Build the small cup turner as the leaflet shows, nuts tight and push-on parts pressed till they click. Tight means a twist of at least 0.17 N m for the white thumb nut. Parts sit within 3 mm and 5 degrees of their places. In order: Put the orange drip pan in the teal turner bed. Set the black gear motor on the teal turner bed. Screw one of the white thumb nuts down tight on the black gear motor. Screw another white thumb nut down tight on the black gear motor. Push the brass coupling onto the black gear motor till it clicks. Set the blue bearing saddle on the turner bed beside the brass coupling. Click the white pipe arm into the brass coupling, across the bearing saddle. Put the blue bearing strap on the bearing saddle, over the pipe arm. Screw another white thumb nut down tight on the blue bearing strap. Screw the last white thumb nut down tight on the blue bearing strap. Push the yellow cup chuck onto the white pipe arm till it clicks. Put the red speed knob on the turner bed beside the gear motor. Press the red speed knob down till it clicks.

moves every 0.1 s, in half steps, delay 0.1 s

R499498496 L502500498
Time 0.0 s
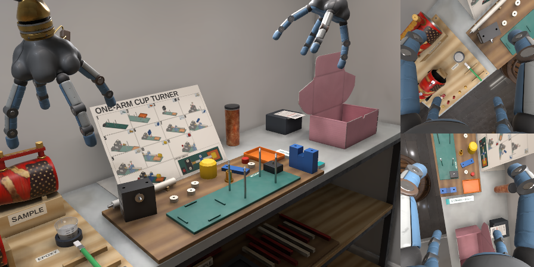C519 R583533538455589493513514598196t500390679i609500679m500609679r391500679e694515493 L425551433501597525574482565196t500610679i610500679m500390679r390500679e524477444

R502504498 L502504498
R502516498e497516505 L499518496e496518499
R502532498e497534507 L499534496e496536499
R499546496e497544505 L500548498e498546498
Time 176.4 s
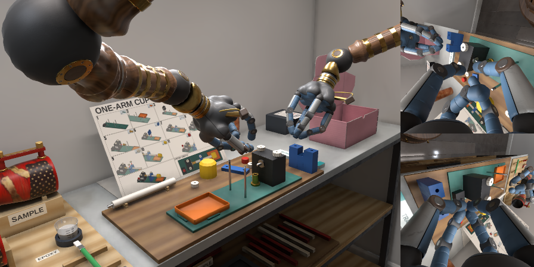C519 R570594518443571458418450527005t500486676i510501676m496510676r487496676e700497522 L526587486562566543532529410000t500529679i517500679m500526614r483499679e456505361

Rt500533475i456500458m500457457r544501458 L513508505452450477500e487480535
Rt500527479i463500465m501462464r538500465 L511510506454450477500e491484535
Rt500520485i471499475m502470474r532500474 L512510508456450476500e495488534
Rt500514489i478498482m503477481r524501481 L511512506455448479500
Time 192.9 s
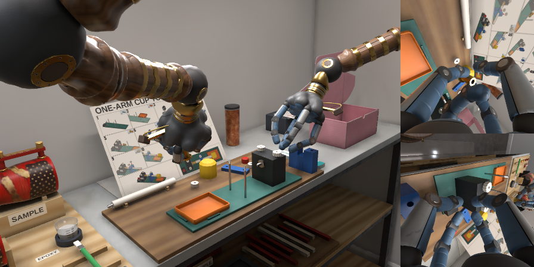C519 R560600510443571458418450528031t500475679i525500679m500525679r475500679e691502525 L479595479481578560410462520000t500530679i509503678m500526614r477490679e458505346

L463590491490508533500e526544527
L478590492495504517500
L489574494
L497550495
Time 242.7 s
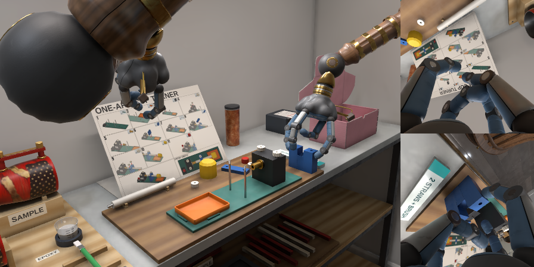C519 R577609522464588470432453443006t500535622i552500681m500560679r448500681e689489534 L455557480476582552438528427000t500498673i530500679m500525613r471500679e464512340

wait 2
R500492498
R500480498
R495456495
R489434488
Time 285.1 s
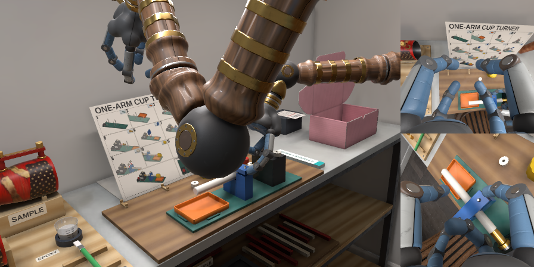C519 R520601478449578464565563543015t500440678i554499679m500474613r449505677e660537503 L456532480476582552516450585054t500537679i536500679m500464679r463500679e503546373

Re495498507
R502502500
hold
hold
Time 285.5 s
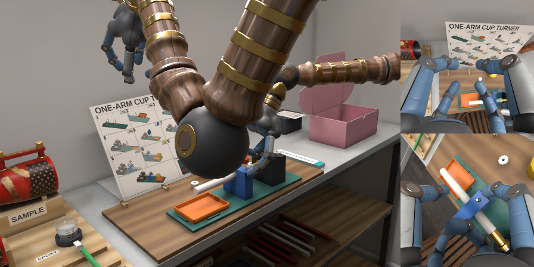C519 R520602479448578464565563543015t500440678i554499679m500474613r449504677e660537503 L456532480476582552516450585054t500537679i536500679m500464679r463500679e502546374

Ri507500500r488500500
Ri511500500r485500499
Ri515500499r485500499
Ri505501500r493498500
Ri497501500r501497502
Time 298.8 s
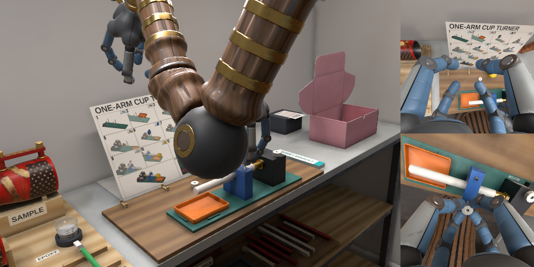C519 R524594473500600501598500519019t500481678i519500678m500519677r481500678e577456531 L456532480476582552516450585054t500537679i536500679m500464679r463500679e502546373

R504508501502498500500t500510495i483500490r515501492e509526502
R504510499e516532507
R504508499e516528507
R502508500
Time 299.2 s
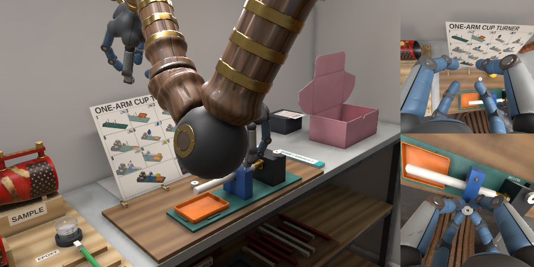C519 R524596473500600501598499520019t500481678i519500677m500520677r481500678e579461532 L456532480476582552516450585054t500537679i536500679m500464679r463500679e502546373

R502508500i484500491m501487493
R504508499498500500500
R504506499498508500500
R504504499498544500500t500509495i485500492m501488494r514500493
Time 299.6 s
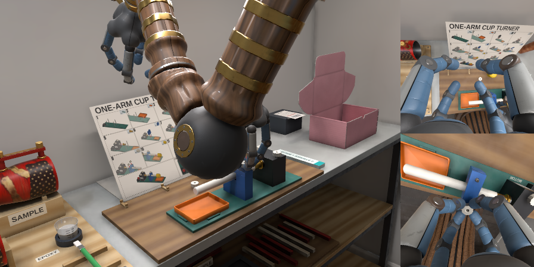C519 R524597473500600500598500518019t500481678i519500677m500520677r481500678e580463532 L456532480476582552516450585054t500537679i536500679m500464679r463500679e502546373

R504500499500582502500
R504498501500600502500e533542512
R504500501500604500500t500508496i486500492m500488494r513500493
R504500499500604500500m500489494
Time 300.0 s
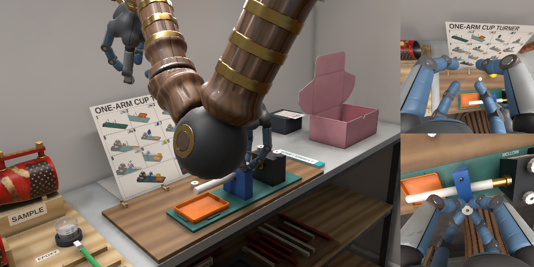C519 R524598473500600500587500451019t500481678i519499678m500520677r481500678e587472535 L456532480476582552516450585054t500537679i536500679m500464679r463500679e502546373

R504498499500604500500e533548503
R504498499500604500500i487501493m500489495r512500494
R504500499500602500500
R504498499500602500500e534552497
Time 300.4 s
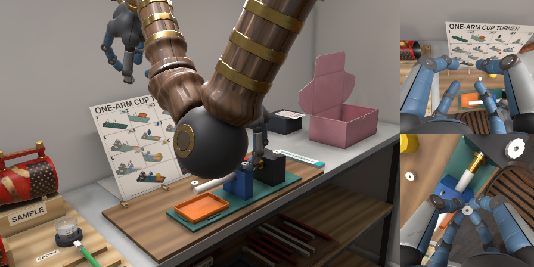C519 R524598473500600500528500404019t500481678i519499678m500520678r481500678e595483535 L456532480476582552516450585054t500537679i536500679m500464679r463500679e502546373

R504498499500604500500t500507496m500490495
R504500499500604500500i489500494m500491495r511500494
R504500499500602500500e534554487
R504498499502604500500t500506497r511499494
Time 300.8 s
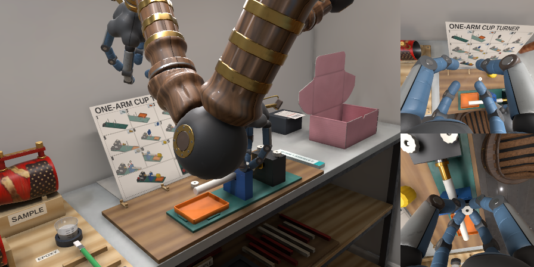C519 R524598473500600499452499412020t500481678i519500678m500520678r480500678e603495533 L456532480476582552516450585054t500537679i536500679m500464679r463500679e502546373

R504498497502606500500t500507496i488500493m500489494r512499493
R504500497500608500500i487500493m500488494r513499493e536562474
R504498499500608500500t500508496i486500493r514499493
R502498500500608500500t500509495i485500492m500486493r515499492
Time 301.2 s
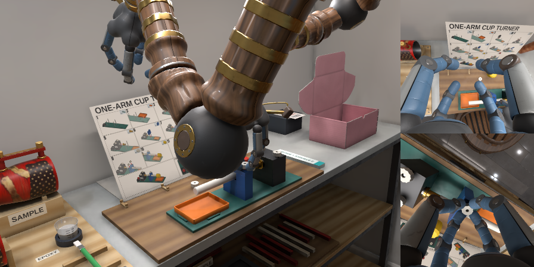C519 R524598473500600500403500475020t500481677i519500678m500520678r481500678e611508528 L456532480476582552516450585054t500537679i536500679m500464679r463500679e502546373

R502498500500608500500i484500491e533564461
R502498500502604502500e525554464
R502498500502594502500t500508496i485500492m499487493e516538470
R502498500500586500500r514500493
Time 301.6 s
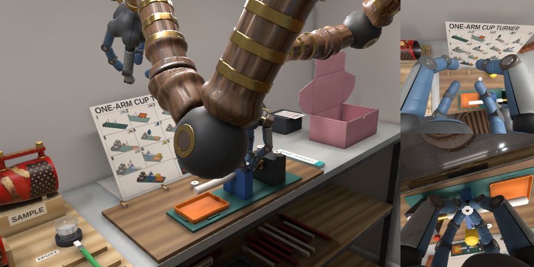C519 R524598473500600500409500542019t500481678i519500678m500520678r481500678e616519521 L456532480476582552516450585054t500537679i536500679m500464679r463500679e502546373

R502498500500592500500e520548457
R504498499502602500500i486501492m500489494r513500493
R504498499502606500500t500508496r512500494e523558436
R502498500500606502500t500507496i487501493m499490495
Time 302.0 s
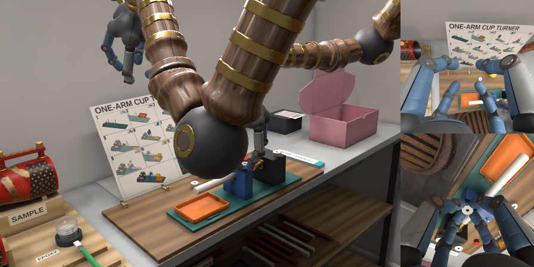C519 R524598473500600500460500592019t500481678i520499678m500520678r481500678e621529512 L456532480476582552516450585054t500537679i536500679m500464679r463500679e502546373

R502498500502608502500r511499494e518554427
R504498499502608500500i488501493
R502498500502608500500e508544423
R502498500502608502500i487501493r512500494
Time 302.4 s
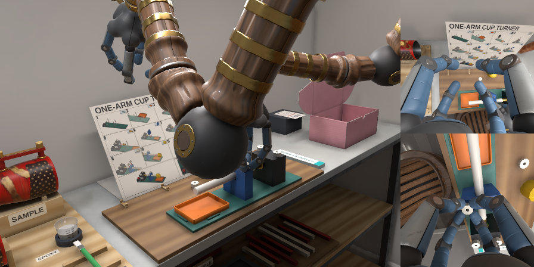C519 R524598473500600499549500587020t500481678i519499678m500520678r481500678e626544491 L456532480476582552516450585054t500537679i536500679m500464679r463500679e502546373

R504498499502600502500t500509495i486501492m500489494r513500493e504532430
R504498499502592500500i486501492m500488493r514500492
R504498499502572500500i485501492
R504498499502538502500m500487493r514500492
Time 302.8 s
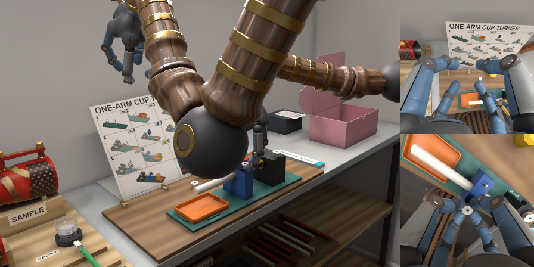C519 R524598473500600500591500542019t500481678i519499677m500519677r481499678e626549479 L456532480476582552516450585054t500537679i536500679m500464679r463500679e502546373

Rt500511495i483501491r515501492
R504498499500500500500m500487493r516501492
Rt500511494m499487493
Rt500510494i484501491m499488494r514500492
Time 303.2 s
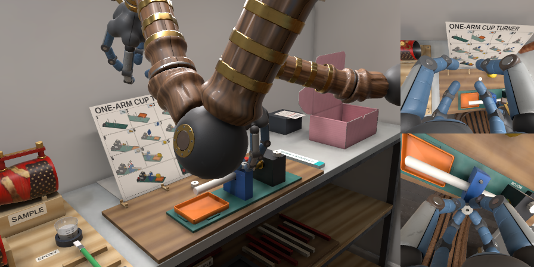C519 R524598473500600500595500531019t500481678i519499678m500519677r481500678e626551474 L456532480476582552516450585054t500537679i536500679m500464679r463500679e502546373

R504498499500496500500t500506497i490501495m500493497r509500496
R502500500500492500500t500501500i498500499m500499499r502500499
R502500500500474500500t500499500i501500500m500501500r499500500
R502500500500436500500t500499500i501500500m500501500r499500500
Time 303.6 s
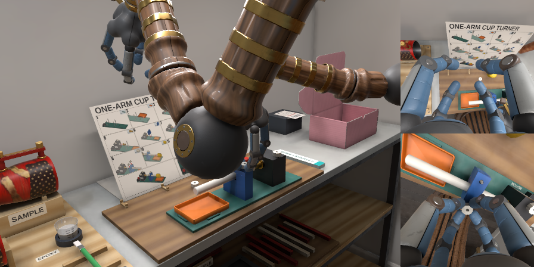C519 R524598473500600500594500535021t500480679i520499678m500520678r480499679e626550475 L456532480476582552516450585054t500537679i536500679m500464679r463500679e502546373

R502500500500406500500t500498500i502500500m500502500r498500500e498478562
R502500500500396500500t500498500i502499500m500502500r498501500
R502498502500396500500t500497499i503499499m501503499r496501499e494462581
R502498500498396500500t500497500
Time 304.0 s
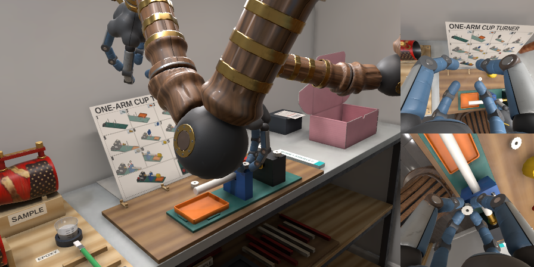C519 R524598473500600501542499591027t500477678i523499678m500523677r478500678e626544490 L456532480476582552516450585054t500537679i536500679m500464679r463500679e502546373

R502498500498396500500t500497500i502501500m500502500r497500500e488452582
R502498500498398500500i502501501m500502502r498500501
R502496502498398500500r498500501e479444578
R504498499498396498500m500501501
